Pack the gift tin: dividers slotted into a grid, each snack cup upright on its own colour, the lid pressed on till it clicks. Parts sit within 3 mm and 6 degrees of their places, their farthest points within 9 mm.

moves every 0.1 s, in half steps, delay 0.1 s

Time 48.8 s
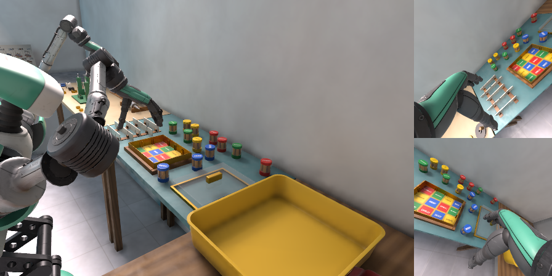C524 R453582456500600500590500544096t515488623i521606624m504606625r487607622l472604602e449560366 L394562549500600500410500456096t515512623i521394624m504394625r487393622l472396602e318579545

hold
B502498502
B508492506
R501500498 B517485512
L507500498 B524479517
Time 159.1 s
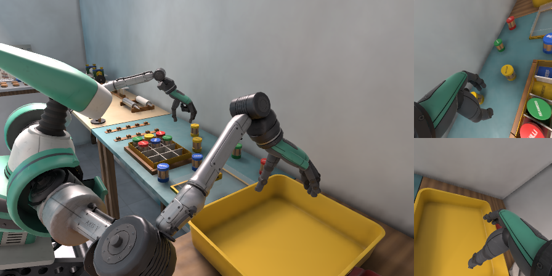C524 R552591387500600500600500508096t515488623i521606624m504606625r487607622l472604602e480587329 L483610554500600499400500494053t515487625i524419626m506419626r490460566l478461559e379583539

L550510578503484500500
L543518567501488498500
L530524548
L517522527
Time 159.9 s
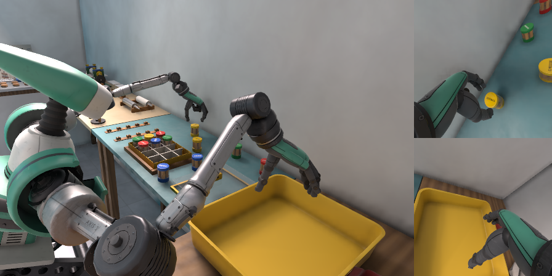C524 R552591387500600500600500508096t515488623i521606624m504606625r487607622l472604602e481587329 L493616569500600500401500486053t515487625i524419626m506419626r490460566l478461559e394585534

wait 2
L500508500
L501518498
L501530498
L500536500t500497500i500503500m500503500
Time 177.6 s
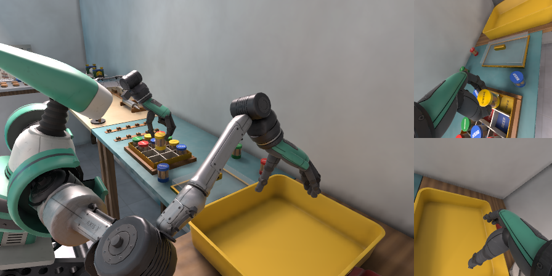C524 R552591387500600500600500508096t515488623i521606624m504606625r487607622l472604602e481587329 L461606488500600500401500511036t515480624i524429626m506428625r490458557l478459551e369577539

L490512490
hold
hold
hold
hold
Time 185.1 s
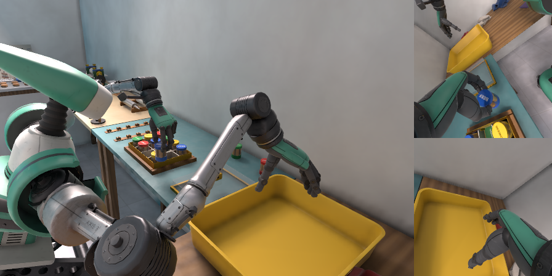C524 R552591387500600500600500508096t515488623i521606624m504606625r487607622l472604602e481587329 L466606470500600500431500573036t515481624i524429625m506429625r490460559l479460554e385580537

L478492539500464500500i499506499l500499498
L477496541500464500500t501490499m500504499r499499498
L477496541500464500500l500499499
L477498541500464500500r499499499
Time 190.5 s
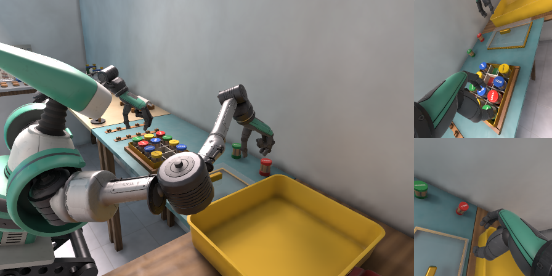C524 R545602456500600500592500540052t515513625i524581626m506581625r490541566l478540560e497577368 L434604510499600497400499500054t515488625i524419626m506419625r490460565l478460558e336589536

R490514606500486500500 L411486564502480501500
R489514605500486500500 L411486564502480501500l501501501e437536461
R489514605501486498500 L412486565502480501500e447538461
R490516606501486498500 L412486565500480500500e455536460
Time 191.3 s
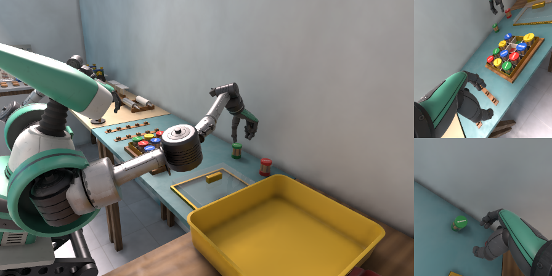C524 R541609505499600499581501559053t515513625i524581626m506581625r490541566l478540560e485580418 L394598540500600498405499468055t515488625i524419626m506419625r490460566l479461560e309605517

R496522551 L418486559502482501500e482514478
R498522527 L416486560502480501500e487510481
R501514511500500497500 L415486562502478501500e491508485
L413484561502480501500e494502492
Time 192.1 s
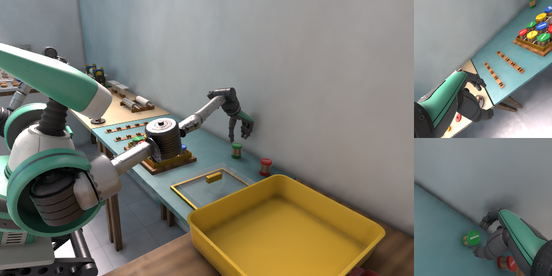C524 R540614515500600500579500562053t515513625i524581626m506581625r490541566l478540560e476582430 L360591566501600499417500444055t515488625i524419626m506419625r490460566l479461560e304605510

L485498511
hold
hold
hold
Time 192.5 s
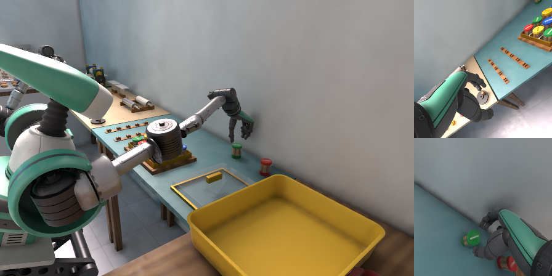C524 R540615515500600500579500562053t515513625i524581626m506581625r490541566l478540560e476583429 L357591568500600500417500444055t515488625i524419626m506419625r490460566l479461560e304605510

R500510500
R499520502
R499532502
R497538500t500503500i500497500m500497500
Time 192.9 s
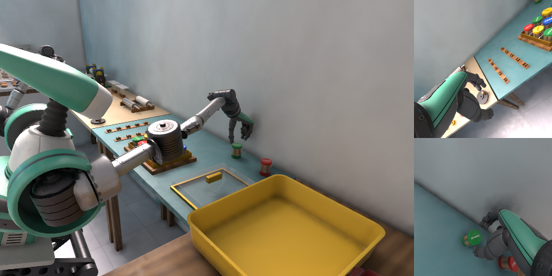C524 R540617515500600500579500562053t515513625i524581626m506581625r490541566l478540560e478584428 L357591568500600500417500444055t515488625i524419626m506419625r490460566l479461560e304605510

R498534499t500505500i500495500m500495500
R500522500t500505500i500495500m500495500
Rt500505500i500495500m500495500
Rt500504500i500494500m500495500
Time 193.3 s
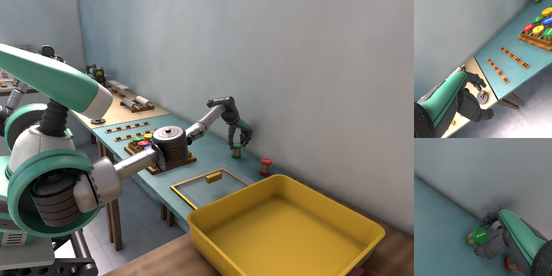C524 R540624515500600500579500562043t515517625i524576626m506576625r490541566l478540560e481587426 L357591568500600500417500444055t515488625i524419626m506419625r490460566l479461560e304605510

Rt500504500i500494500m500495500
Rt500504500i500494500m500495500
Rt500500499i500500499m500495500
Rt500504499i500498499m500499499
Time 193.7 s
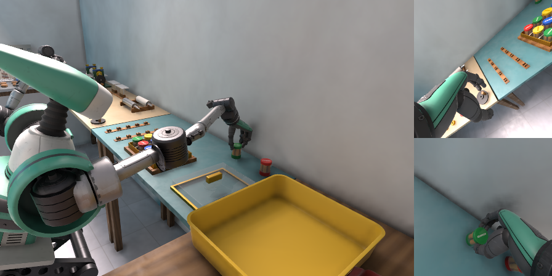C524 R540624515500600500579500562037t515519625i524572626m506572626r490541566l478540560e481587426 L357591568500600500417500444055t515488625i524419626m506419625r490460566l479461560e304605510

Rt501509498i499496499m500498499r500500498l501500498
R500488500t501513498i499494499m500497498r500500497
R500474500l501500497
R498450499m500496499r500500497
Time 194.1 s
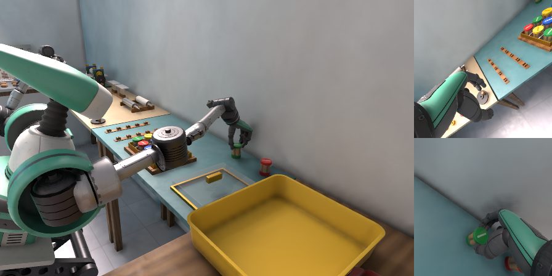C524 R540622515500600500579500561036t515520624i524571625m506571625r490541564l479540558e480586427 L357591568500600500417500444055t515488625i524419626m506419625r490460566l479461560e304605510

R494434498r500500497l500500498
R481434495500496500500r500500497l500500498
R466448490500494500500 L498500499
R459458484500492500500r500500497l500501498
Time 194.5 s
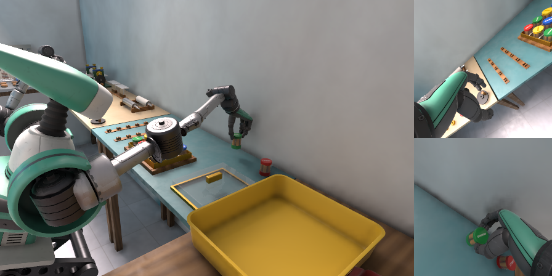C524 R537610515500600500578500563035t515521624i524571625m506571625r490540561l479540555e480580425 L357591568500600500417500444055t515488625i524419626m506419625r490460566l479461560e304605510

R440468479500482500500
R417478475499470502500r500501497l500501498
R406488472499466502500
R405494471502464501500l500501498e532492436
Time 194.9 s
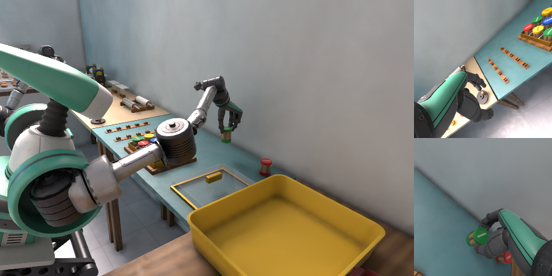C524 R525604511500600500569500572035t515521624i524571625m506571625r490541558l479541553e487577414 L357591568500600500417500444055t515488625i524419626m506419625r490460566l479461560e304605510

R405500471500464503500t501510498r499501499e525498445
R404500472499464502500
R404500472499462502500
R404500472499462502500m500495498r500501499
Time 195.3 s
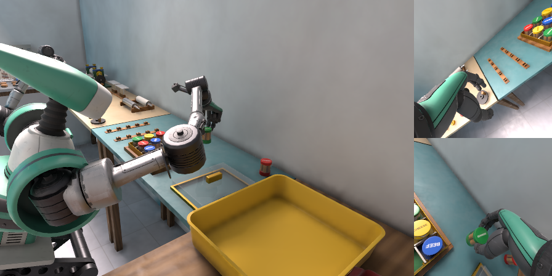C524 R501604504501600500545500589035t515521624i524571625m506571625r490542557l478542551e494577399 L357591568500600500417500444055t515488625i524419626m506419625r490460566l479461560e304604510

R404500472500464503500
R405500473500464503500
R414506475499470502500
R424510479499478502500
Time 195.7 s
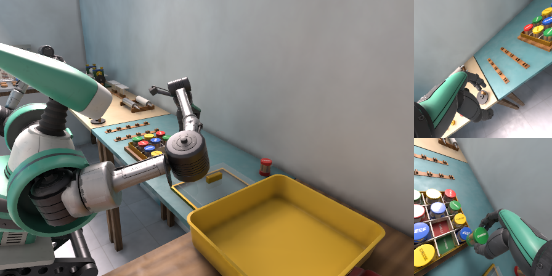C524 R481604499501600500519500598035t515520624i524571625m506571625r490543556l478542551e495579395 L357591568500600500417500444055t515488625i524419626m506419625r490460566l479461560e304604510

R447514485499488502500
R471514491
R487510497
hold
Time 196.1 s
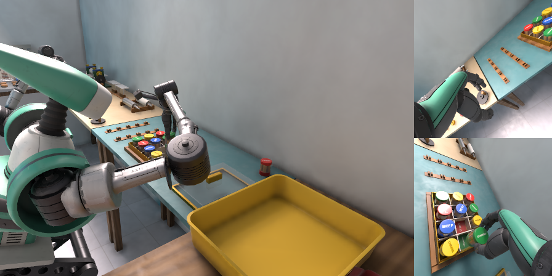C524 R471607496500600500512500599035t515520624i524571625m506571625r490543556l478542551e496580394 L357591568500600500417500444055t515488625i524419626m506419625r490460566l479461560e304604510

hold
hold
hold
R503510500502500504500
R504524501503500505500
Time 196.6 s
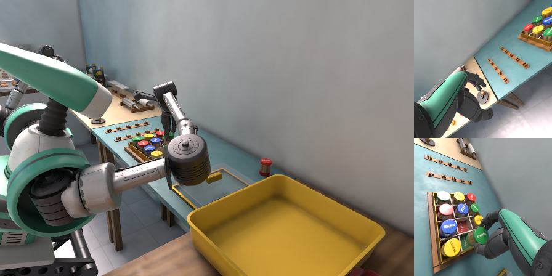C524 R471607496500600500512500599035t515520624i524571625m506571625r490543556l478542551e496580394 L357591568500600500417500444055t515488625i524419626m506419625r490460566l479461560e304604510

R504542501
R502556501502500501500e506520489
R500556500
R498544499
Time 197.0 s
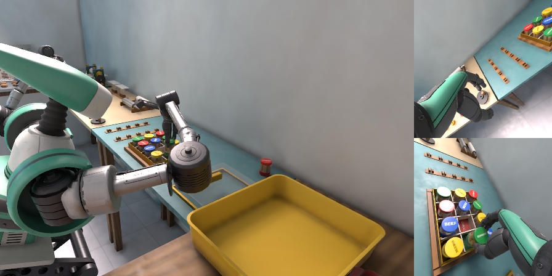C524 R472618496497600501512499599035t515520624i524571625m506571625r490543556l478542551e497585392 L357591568500600500417500444055t515488625i524419626m506419625r490460566l479461560e304604510

R498530499
R500520500
hold
hold
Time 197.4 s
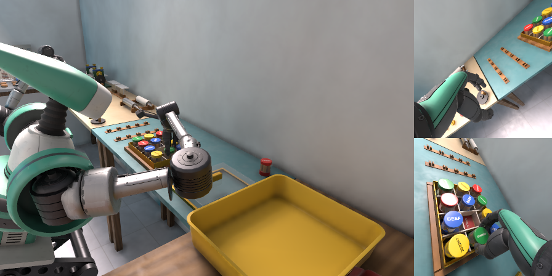C524 R472624496497600502512499599035t515520624i524571625m506571625r490543556l478542551e498587392 L357591568500600500417500444055t515488625i524419626m506419625r490460566l479461560e304604510

Rt500508499i500496499m500497499
Rt500503500i500499500m500499500
Rt500499500i500501500m500501500
Rt500499500i500501500m500501500
Rt500498500i500502500m500502500
Rt500498500i500503500m500502500
Rt500497500m500503500
Rt500499500i500503500m500503500r500499502l500499502
Rm500503500r500499504l500498503
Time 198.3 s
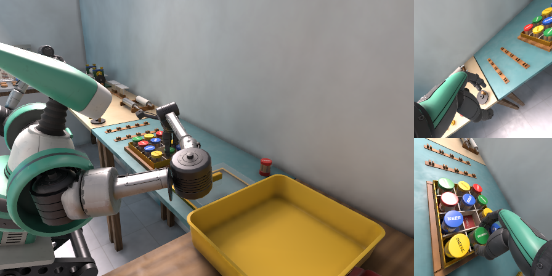C524 R472624496497600501512499599042t515517624i524575625m506574625r490543556l478542551e498587392 L357591568500600500417500444055t515488625i524419626m506419625r490460566l479461560e304604510

Rr500497505l501498506
Rr500499506l500500504
R500488500l500500503
R501472498t500497500i500503500m500503500r500501503l500500502
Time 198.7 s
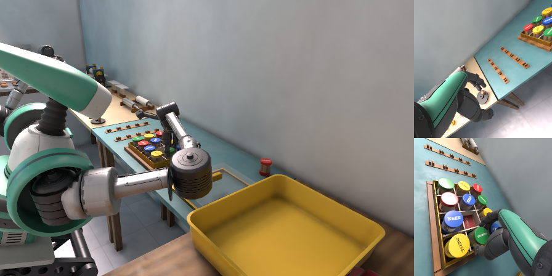C524 R472624496497600501512499599045t515517624i524577625m506577625r490540562l478540557e498587392 L357591568500600500417500444055t515488625i524419626m506419625r490460566l479461560e304604510

R510452498t500496500i500504500m500504500r500500502
R524442496500502500500r500500502
R553450492499512502500l501500501
R584468486499524502500
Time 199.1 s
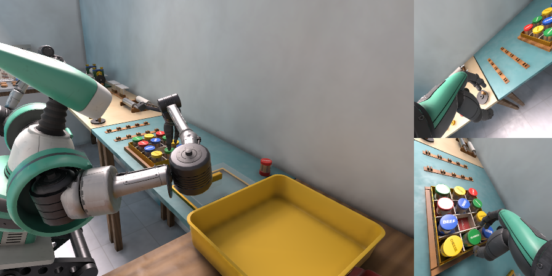C524 R475613496497600501514499599052t515513624i524580625m506581625r490540565l478540558e497583391 L357591568500600500417500444055t515488625i524419626m506419625r490460566l479461560e304604510

R601484485500532500500
R605494483498536499500l500499501
R605498483498538499500
R606498484500538497500
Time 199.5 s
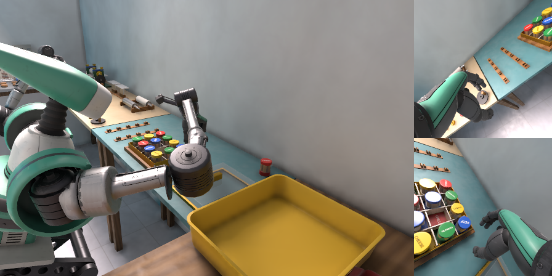C524 R494610493497600501534500594052t515513624i524580625m506581625r490541566l479540559e498583387 L357591568500600500417500444055t515488625i524419626m506419625r490460566l479461560e304604510

R606500484500538497500
R605500483498538499500
R605500483498538499500e498490509
R605500486498538499500e496488515
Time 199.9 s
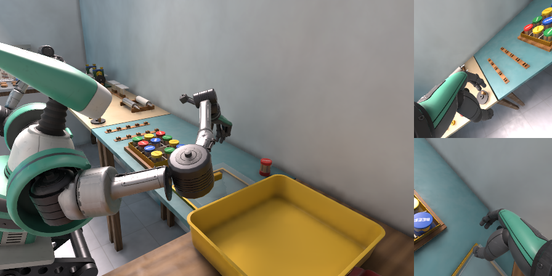C524 R518610489498600501559500580053t515513624i524580625m506581625r490541566l479539560e498582386 L357591568500600500417500444055t515488625i524419626m506419625r490460566l479461560e304604510

R605498486498538496500
R606496484498538496500
R604500485500538497500
R604506485500536497500
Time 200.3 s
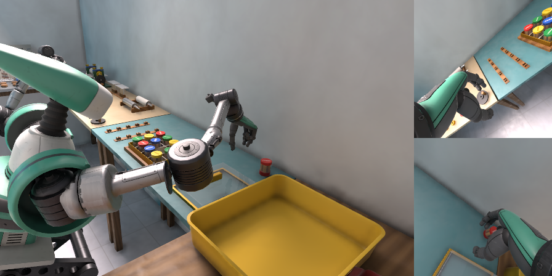C524 R544610485499600501582501557053t515513624i524580625m506581625r490541566l479539560e496580393 L357591568500600500417500444055t515488625i524419626m506419625r490460566l479461560e304605510

R594514487498530499500
R581520489498522499500
R552522494500512497500
R525522498
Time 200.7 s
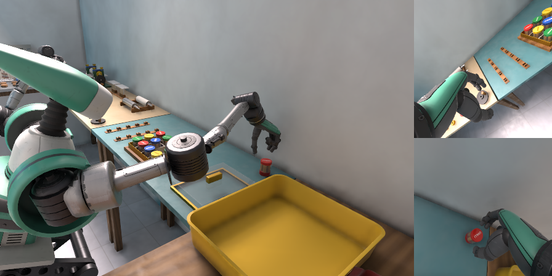C524 R561613482499600500591501541053t515513624i524580625m506581625r490541566l479539560e494581402 L357591568500600500417500444055t515488625i524419626m506419625r490460566l479461560e304605510

R508514499
hold
hold
hold
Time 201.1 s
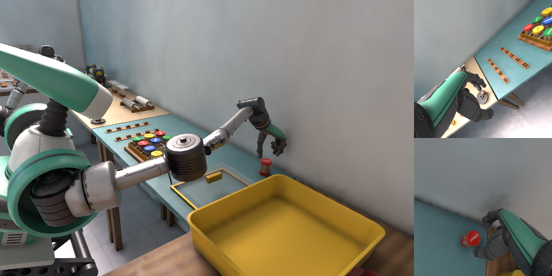C524 R565616481500600500592500539053t515513624i524580625m506581625r490541566l479539560e494583403 L357591568500600500417500444055t515488625i524419626m506419625r490460566l479461560e304605510

hold
R498508499
R497518500
R497530500
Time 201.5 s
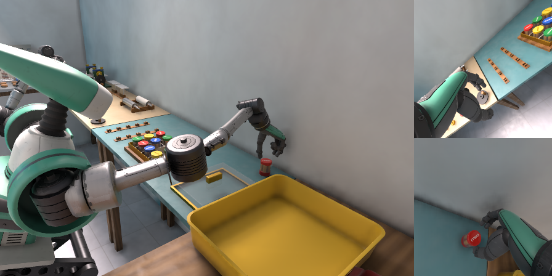C524 R565618482500600500592500539053t515513624i524580625m506581625r490541566l479539560e494584403 L357591568500600500417500444055t515488625i524419626m506419625r490460566l479461560e304605510

R496536502t500503500i500497500m500498500
R499532502t500505500i500495500m500495500
R500520500t500505500
Rt500504500i500495500m500495500
